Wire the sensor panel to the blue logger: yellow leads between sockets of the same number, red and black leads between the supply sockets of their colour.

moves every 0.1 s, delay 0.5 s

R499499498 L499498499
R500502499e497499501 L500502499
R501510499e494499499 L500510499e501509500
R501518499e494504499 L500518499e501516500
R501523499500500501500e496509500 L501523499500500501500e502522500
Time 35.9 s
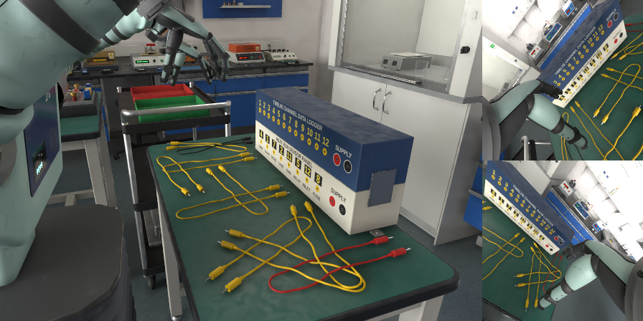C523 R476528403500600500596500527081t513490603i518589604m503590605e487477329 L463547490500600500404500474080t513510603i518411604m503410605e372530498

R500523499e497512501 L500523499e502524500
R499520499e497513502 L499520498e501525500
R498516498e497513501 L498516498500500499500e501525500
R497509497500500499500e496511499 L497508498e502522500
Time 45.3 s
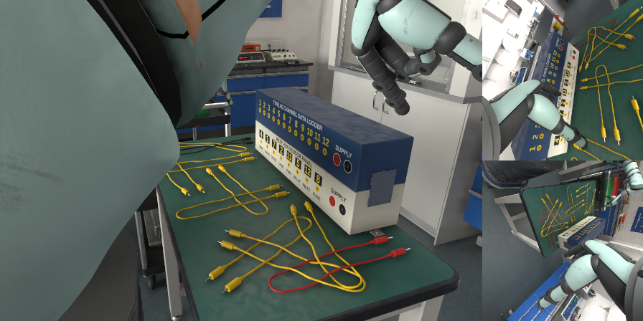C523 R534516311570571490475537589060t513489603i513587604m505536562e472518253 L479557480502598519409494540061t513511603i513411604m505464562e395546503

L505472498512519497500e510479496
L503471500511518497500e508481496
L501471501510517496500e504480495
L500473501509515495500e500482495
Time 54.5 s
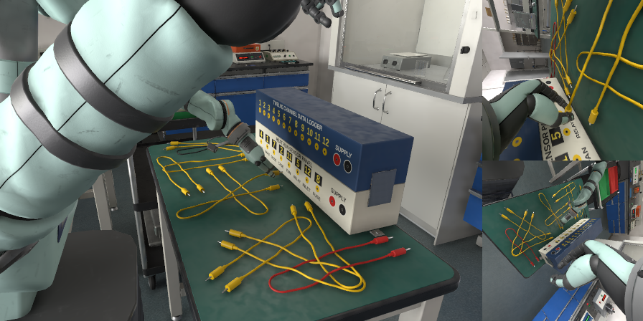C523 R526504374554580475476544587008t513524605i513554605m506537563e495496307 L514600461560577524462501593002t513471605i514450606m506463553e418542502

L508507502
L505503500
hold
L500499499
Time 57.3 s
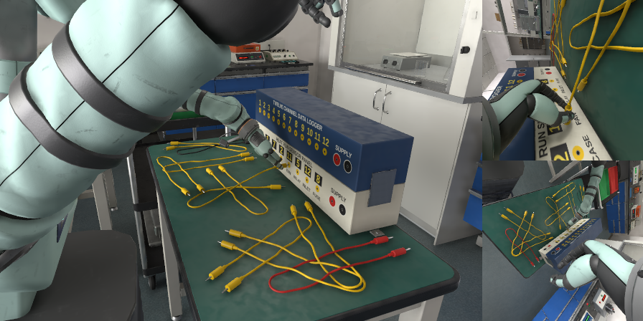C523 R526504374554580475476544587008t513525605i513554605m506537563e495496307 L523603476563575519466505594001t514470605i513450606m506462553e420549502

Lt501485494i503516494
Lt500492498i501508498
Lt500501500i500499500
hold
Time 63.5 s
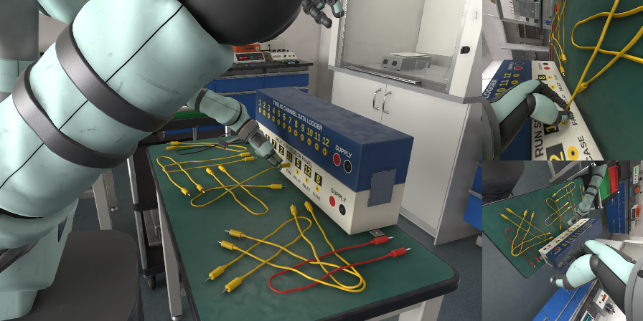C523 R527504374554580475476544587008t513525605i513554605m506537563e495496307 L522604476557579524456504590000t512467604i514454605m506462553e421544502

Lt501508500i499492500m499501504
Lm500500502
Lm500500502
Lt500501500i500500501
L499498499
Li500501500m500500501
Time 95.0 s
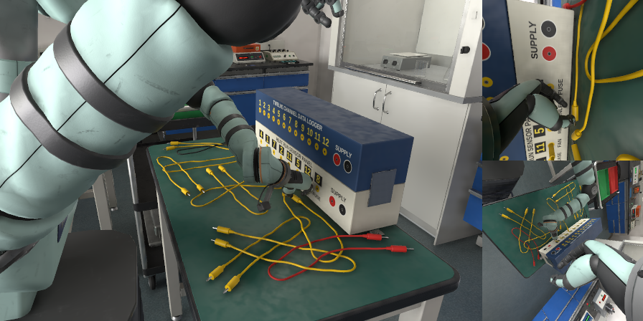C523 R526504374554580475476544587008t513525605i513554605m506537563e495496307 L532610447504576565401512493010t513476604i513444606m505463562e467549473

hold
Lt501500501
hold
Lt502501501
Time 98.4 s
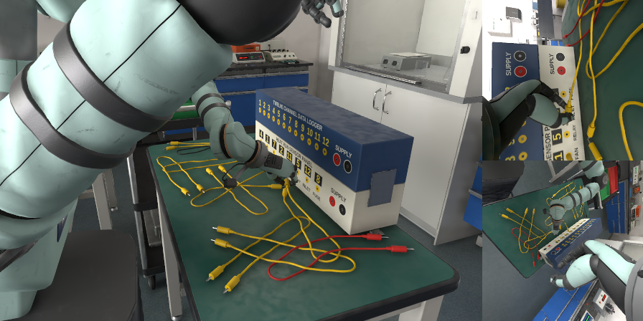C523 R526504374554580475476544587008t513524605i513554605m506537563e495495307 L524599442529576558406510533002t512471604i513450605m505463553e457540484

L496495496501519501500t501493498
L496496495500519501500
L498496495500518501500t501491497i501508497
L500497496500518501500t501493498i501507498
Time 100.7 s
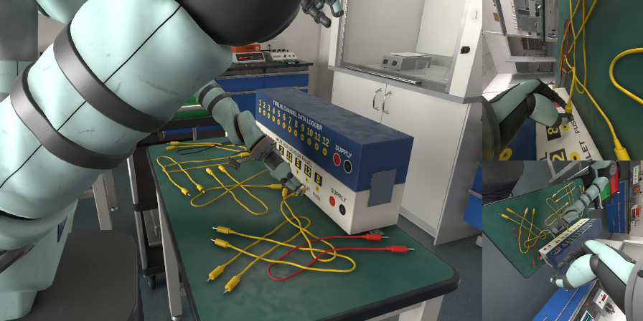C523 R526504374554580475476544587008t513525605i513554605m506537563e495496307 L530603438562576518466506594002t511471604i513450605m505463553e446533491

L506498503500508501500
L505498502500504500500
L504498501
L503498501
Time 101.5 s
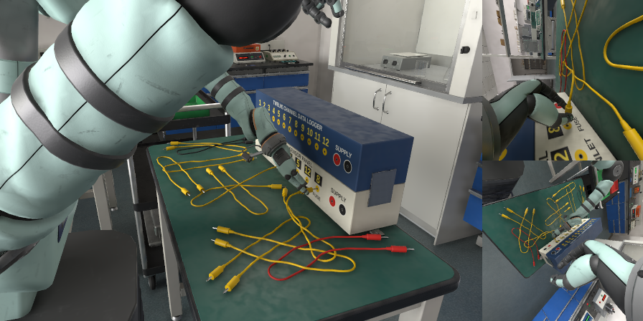C523 R526504374554580475476544587008t513525605i513554605m506537563e495496307 L535603440563577504487506599002t511471604i513450605m505463553e453524483

L503500501t502481492i503518492m500500501
L504500502t503472487i505527486
L504500502t504468483i507531482
L505500502t505466480i508534478m500499499
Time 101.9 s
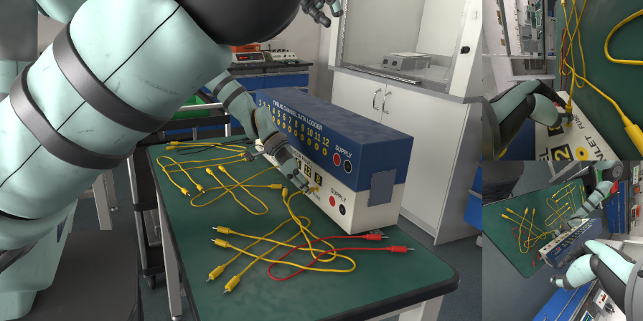C523 R526504374554580475476544587008t513525605i513554605m506537563e495496307 L536603440563577503487506599002t512471604i513450605m505463553e454524483

L505501502i506527481
L504500502t507473483i506527481
L503499501t504512506i497487506m500501509
L502498501t504513509i497483511
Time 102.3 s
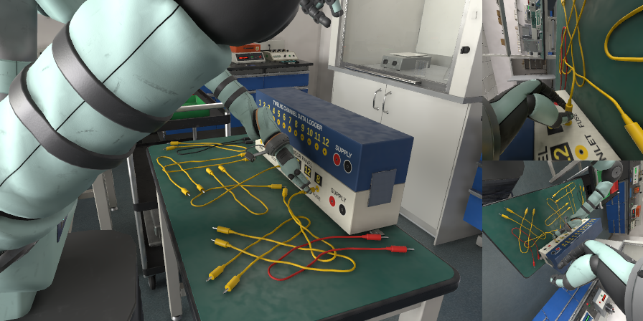C523 R526504374554580475476544587008t513525605i513554605m506537563e495496307 L537603440563577503487506599000t513469604i513451605m505463554e454524482

L502499501i497485509
L501499500t505507505i498492505m500500503
Lt506507503i499494503m500500501
Lt505506502i500495502m500501498
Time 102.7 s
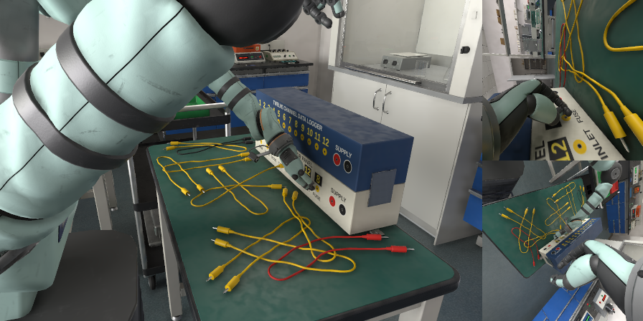C523 R527504374554580475476544587008t513525605i513554605m506537563e495496307 L539604442563577503487506599000t509452596i517473594m505462553e456524481

Lt505505502i500496502m500500498
Lt504505502m500500498
Lt504510503i500491503m500501500
Lt503516503i499485503m500500501
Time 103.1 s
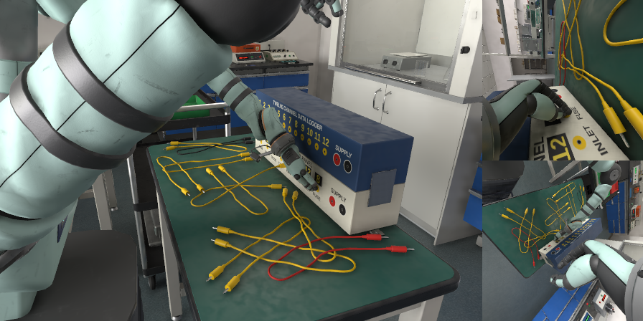C523 R526504374554580475476544587008t513524605i513554605m506537563e495496307 L540604442563577504487506599000t507455601i516465602m505463561e456525481

Lt503519503i500483503m500500503
L499499499i500483503
Li500485502
Lt501510502i500493500
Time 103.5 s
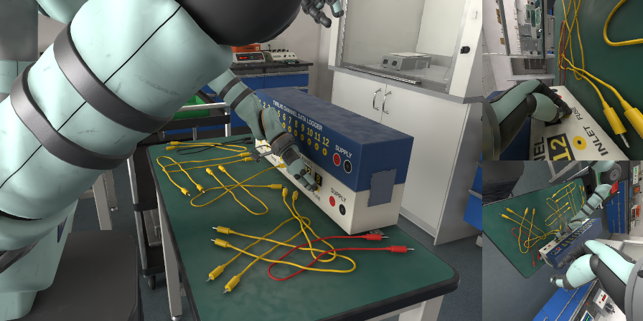C523 R526504374554580475476544587008t513525605i513554605m506537563e495496307 L540604442563577504487506599000t508456600i516464603m505463560e456525481

Lt500508502i498496499
Lt500508502i498497498
hold
hold
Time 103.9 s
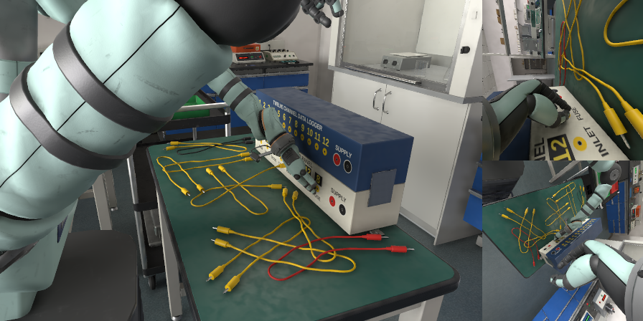C523 R526504374554580475476544587008t513525605i513554605m506537563e495496307 L540604442563577504487506599000t511467602i516453607m505463562e456525481

Lt498505502
Lt499504502i499499500
Li499499500
Lt498504501
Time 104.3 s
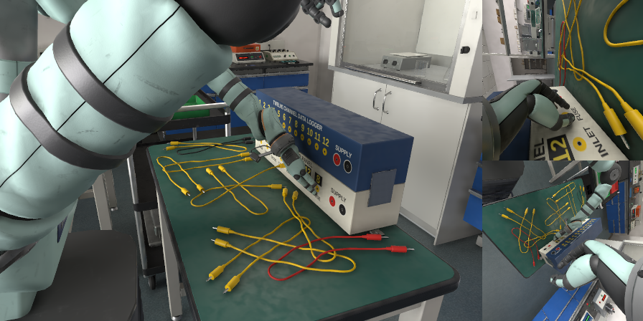C523 R526504374554580475476544587008t513525605i513554605m506537563e495496307 L540604442563577504487506599006t514475604i514449607m505463563e456525481

Lt497503500
L499499500500499500500t496503500
L497499499500496499500
L495498496501493499500t496503500
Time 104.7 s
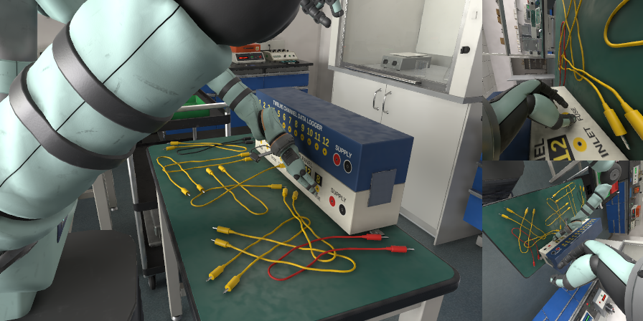C523 R526504374554580475476544587008t513525605i513554605m506537563e495496307 L540604442563577504487506599009t515476605i513447605m505463563e456525481

L491498494501489499500t497501500
L489498492501486498500t500498499
L488497493501486498500t502497499
L489497494501487498500
L492498495501489498500
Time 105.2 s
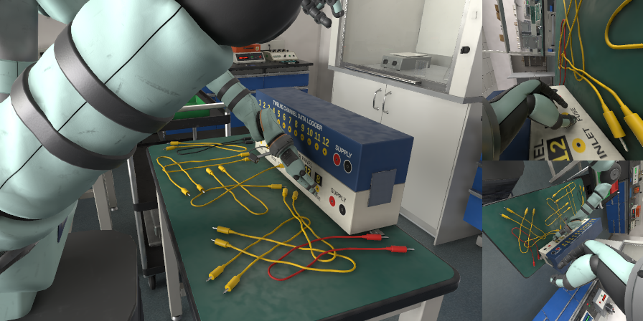C523 R527504374554580475476544587008t513525605i513554605m506537563e495496307 L540604442564577507483506598011t513478605i513446605m505463563e455525482

L495497497500493499500t500499500
L496496498500497499500
L497494498
L496491498
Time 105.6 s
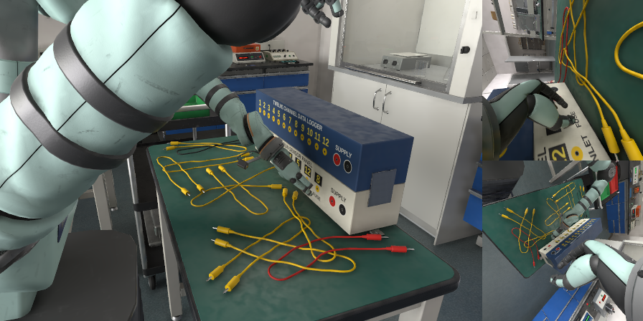C523 R526504374554580475476544587008t513524605i513554605m506537563e495496307 L535603439562575520463505593009t512477605i513446605m505463563e449533489

L496491498
L497492498
L497494499
hold
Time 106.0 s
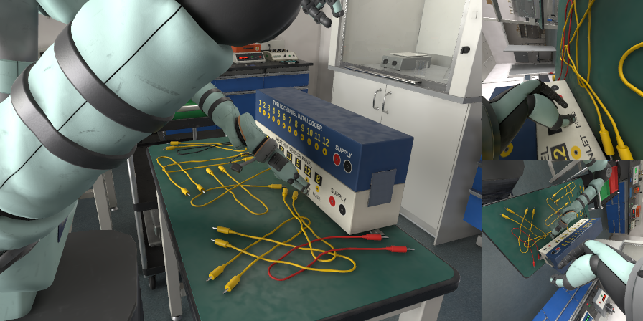C523 R526504374554580475476544587008t513524605i513554605m506537563e495496307 L533602439561574526455505589008t513475605i513446605m505463563e447539491

hold
hold
hold
hold
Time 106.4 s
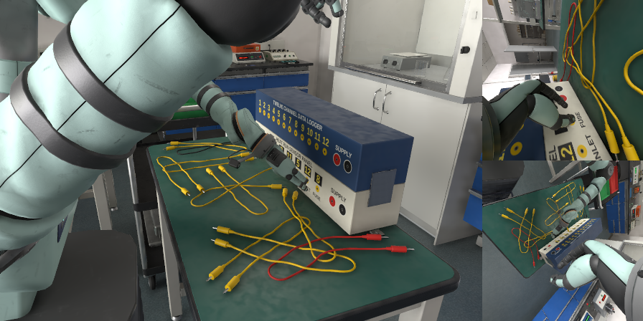C523 R526504374554580475476544587008t513525605i513554605m506537563e495496307 L532599438562574526455505589008t513475605i513446605m505463563e446537492

L500498498
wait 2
L497495498
L495491497
L493486497500499500500
L492484498500497500500
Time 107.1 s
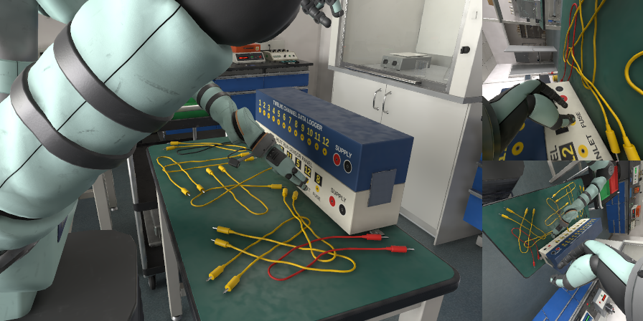C523 R526504374554580475476544587008t513524605i513554605m506537563e495496307 L532599438562574526455505589008t513475605i513446605m505463563e445536492

L494488500501493501500
L496495502501489501500
L499501505501485501500
L501506508501482501500
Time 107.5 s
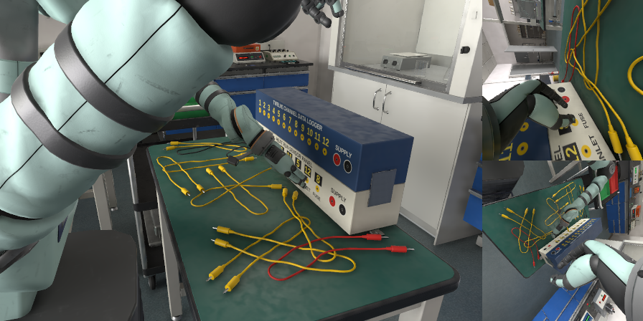C523 R526504374554580475476544587008t513525605i513554605m506537563e495496307 L531597437562574526455506589008t513475605i513446605m505463563e445535492

L502508509501482501500
L502509508501482502500
L502508508501481502500
L502508509501481502500
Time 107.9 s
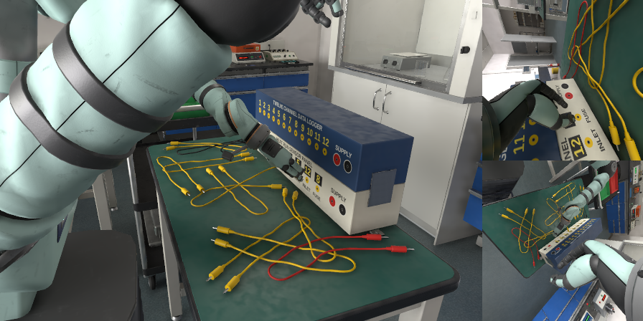C523 R526504374554580475476544587008t513525605i513554605m506537563e495496307 L529593439557575535444504583008t513475605i513446605m505463563e444533492

L502508509501482501500
L502508509500482501500
L502507508500483502500e515504489
L501506508501485502500e513502490
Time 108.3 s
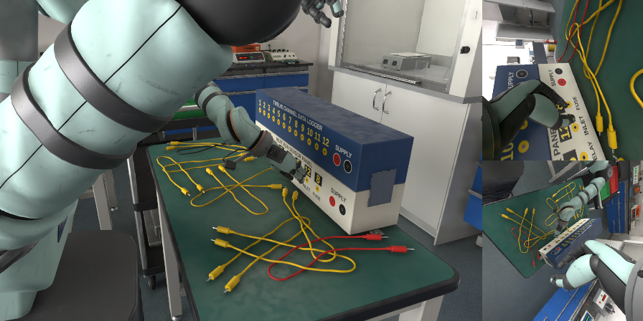C523 R526504374554580475476544587008t513525605i513554605m506537563e495496307 L530598443543576550423502564008t513475605i513446605m505463563e448537490

L501504506501489501500
L500502503500493500500
hold
L499499499500499500500
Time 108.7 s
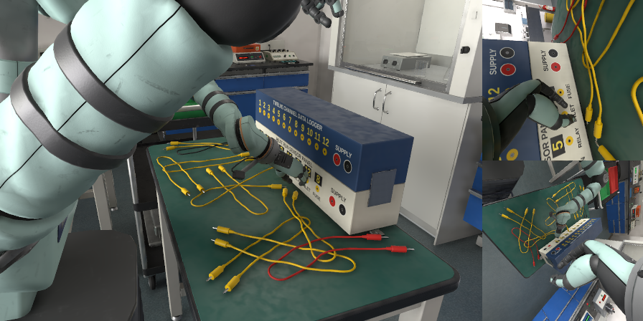C523 R526504374554580475476544587008t513525605i513554605m506537563e495496307 L530602448525576559408499540008t513475605i513446605m505463563e454541486

hold
hold
L499501500
L499504500
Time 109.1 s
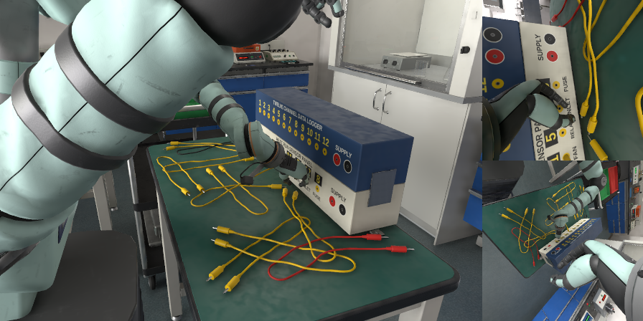C523 R526504374554580475476544587008t513525605i513554605m506537563e495496307 L531604450515576563403498526008t513475605i513446605m505463563e458541483

L499508500
L499510500
L499509500
L499506499
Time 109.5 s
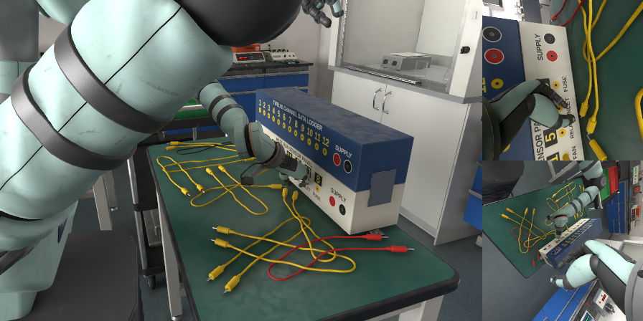C523 R526504374554580475476544587008t513524605i513554605m506537563e495496307 L531605450515576563403498525008t513475605i513446605m505463563e459542483

L499502499
hold
hold
L499500499
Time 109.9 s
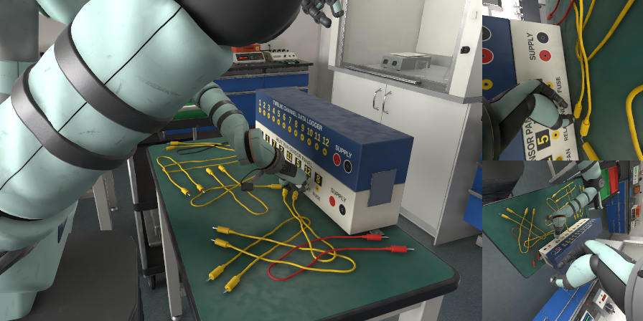C523 R526504374554580475476544587008t513525605i513554605m506537563e495496307 L531609451515576563403498525008t513475605i513446605m505463563e459544482

L499503499
L499506499
L499507499
L499505500
L499502500
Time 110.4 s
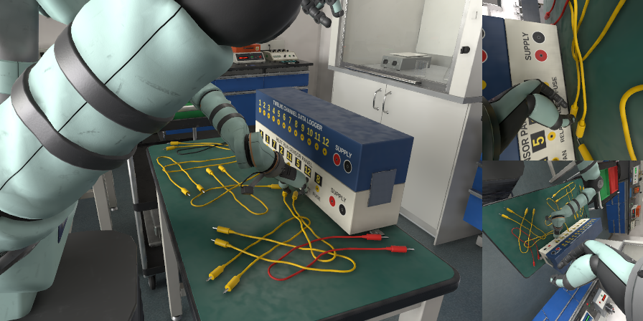C523 R526504374554580475476544587008t513525605i513554605m506537563e495496307 L531610451515576563403498525008t513475605i513446605m505463563e459545482

hold
hold
hold
Lt500497500i500503500
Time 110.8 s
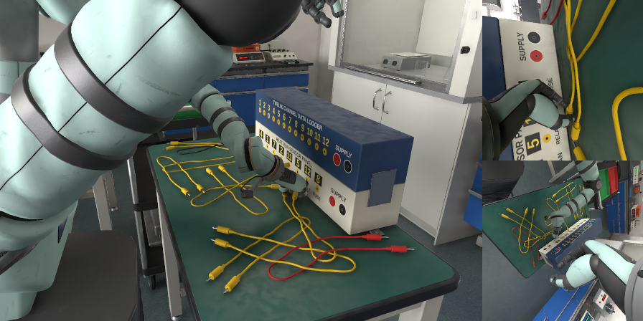C523 R526504374554580475476544587008t513524605i513554605m506537563e495496307 L531613450515576563403498525008t513475605i513446605m505463563e460547482

Lt500495500i501505500
Lt500495500
Lt500495500i501506500
Lt500499500i501507500
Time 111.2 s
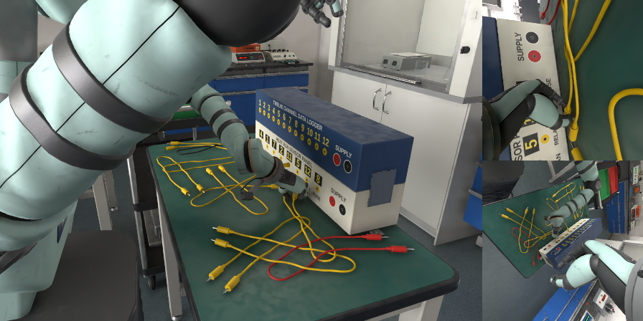C523 R526504374554580475476544587008t513525605i513554605m506537563e495496307 L531614450515576563403498526008t513475605i513446605m505463563e460548482

Lt500496499i501506498
Lt501490496i502512495m500500497
Lt502484494i503517493
Lt502484494i503517493
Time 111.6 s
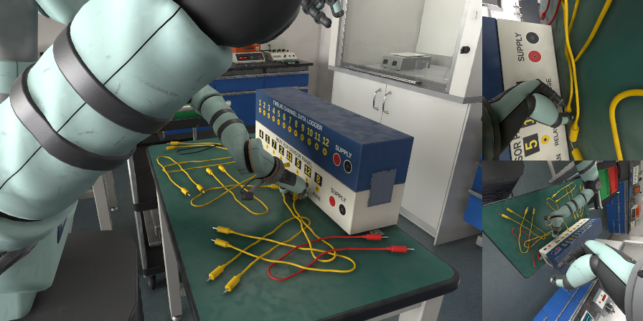C523 R526504374554580475476544587008t513525605i513554605m506537563e495496307 L531614450515576563403498526003t513471605i513448606m505463563e460548482

Li503517493m500500497
hold
Lm500500497
hold
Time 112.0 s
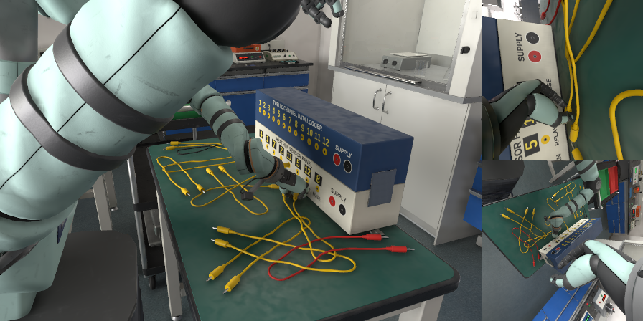C523 R526504374554580475476544587008t513525605i513554605m506537563e495496307 L531614450515576563403498526001t513470604i513449606m505463561e460548482

hold
L498497500t502484494m500500498
L498492500
L498483500t501486495i502514495m500500498
L496477498500502500500t501491497i502509497m500500498e497485502
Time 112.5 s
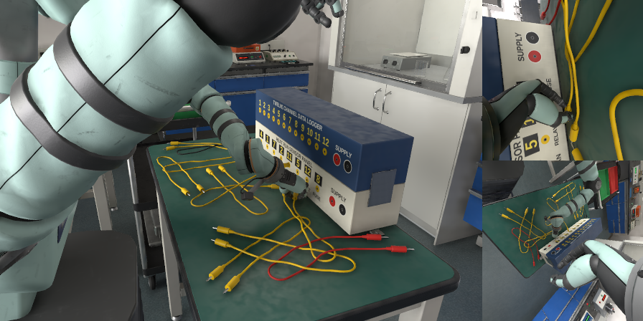C523 R526504374554580475476544587008t513524605i513554605m506537563e495496307 L531614450515576563403498526001t513470604i513450605m505463557e460548482

L490475494500505500500t500493498i501508498m500500498
L484474490500508499500
L481478487500513499500t501492497i501509497
L481483487499516499500t501490497i502511496
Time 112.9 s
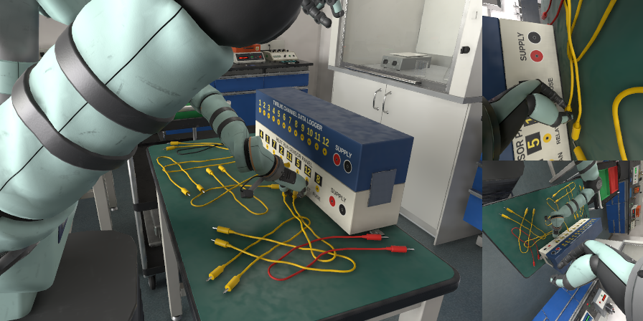C523 R526504374554580475476544587008t513525605i513554605m506537563e495496307 L531612450515576563403498525001t513470604i513450605m505463555e459547482

L486488488499517499500t501488496i502512495
L491493490500518499500t501486495i502513495
L496496492499518499500t502485495i503515495
L499497492499518499500t501486495i502513495
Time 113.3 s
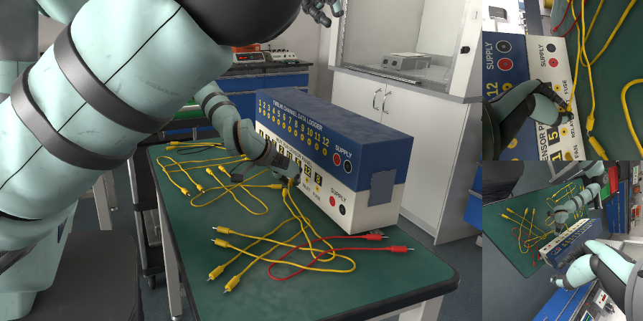C523 R526504374554580475476544587008t513525605i513554605m506537563e495496307 L526601447522576561406499535002t513470604i513450606m505463553e456540485

L499498493499518499500t501488496i502512496e489495505
L499498493499519499500t501493498i501508498
L500497493499519499500t501491497i502509497
L500499493498518500500t501492498i501509497
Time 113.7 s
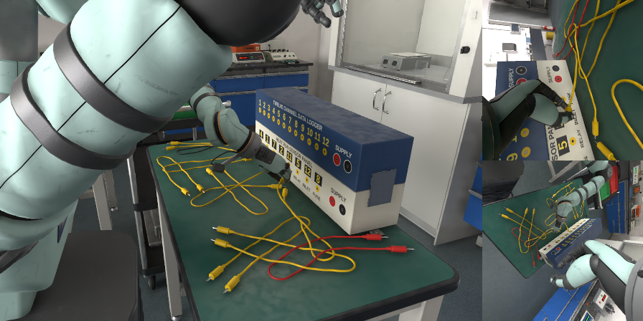C523 R526504374554580475476544587008t513524605i513554605m506537563e495496307 L521597442539576552419501559001t513470604i513450605m505463553e448537490

L501499494498517500500t501493498
L502500494499516499500i501508497
L505502496499513499500
L508506499499509500500
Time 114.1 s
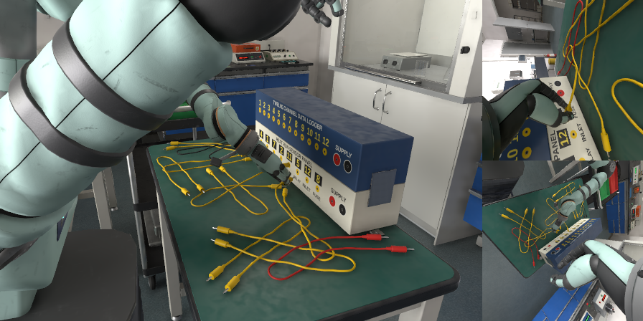C523 R526504374554580475476544587008t513525605i513554605m506537563e495495307 L522597439553576538439502579001t513470604i513449606m505463553e443535493

L511509502
L512510503500501500500
L509508503
L505504502
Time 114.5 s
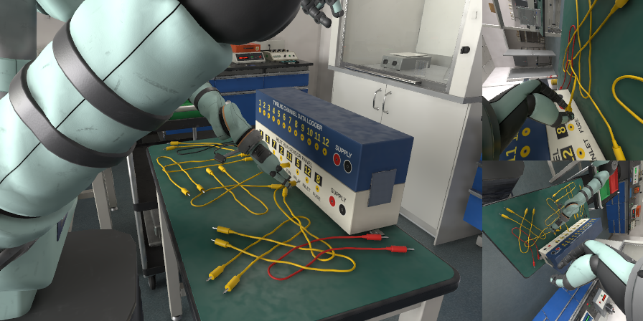C523 R526504374554580475476544587008t513525605i513554605m506537563e495495307 L523597436561576523461504592002t514471605i513450605m505463553e440533494

L502501500
hold
hold
hold
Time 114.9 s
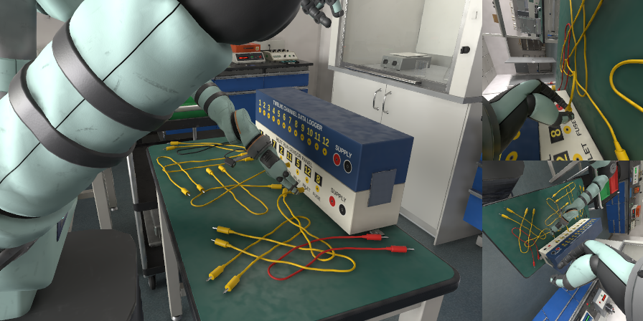C523 R526504374554580475476544587008t513525605i513554605m506537563e495495307 L528602437562576518466505594002t514471605i513450605m505463553e444534492

L501498500500501499500
L504498501
L506498503501501499500
L507498503501501499500
L507498502500501499500
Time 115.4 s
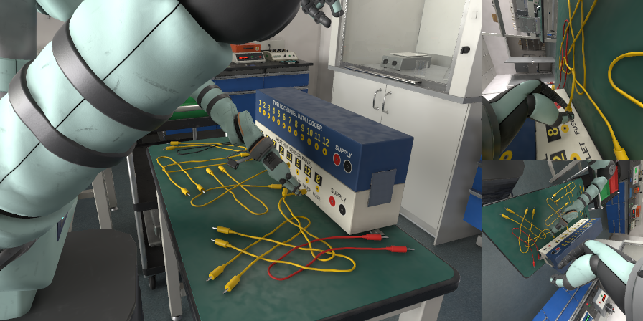C523 R526504374554580475476544587008t513525605i513554605m506537563e495495307 L530603437562576518466505594002t514471605i513450605m505463553e445535492

L506498502t500492497
L505498501
L503498500
hold
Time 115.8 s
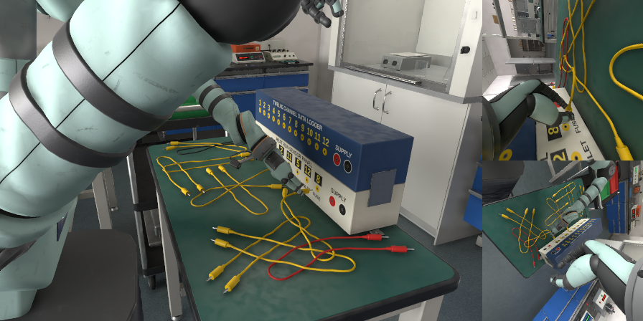C523 R526504374554580475476544587008t513525605i513554605m506537563e495495307 L531603438563575518467505594002t514471605i513450605m505463553e446534491

Lt499490497i501509497
Lt499489497i501511497
Lt500487496i502512496
L500499500t500485495i503515495
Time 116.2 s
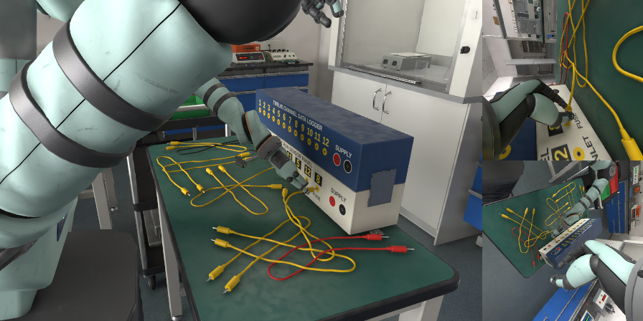C523 R526504374554580475476544587008t513524605i513554605m506537563e495495307 L535603439564575517468505595002t514471604i513450605m505463553e448533489

L501499501t500484494i503516494
L502499501
L503499500
L503499501
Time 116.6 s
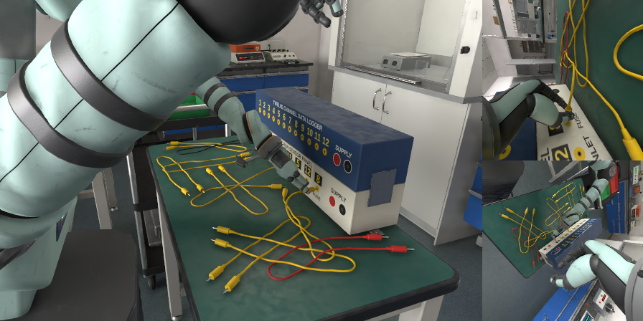C523 R526504374554580475476544587008t513525605i513554605m506537563e495495307 L535602439564575517468505595001t514470604i513450605m505463553e448533489

hold
hold
Lt500488496i501513496
Lt500496499i500504499
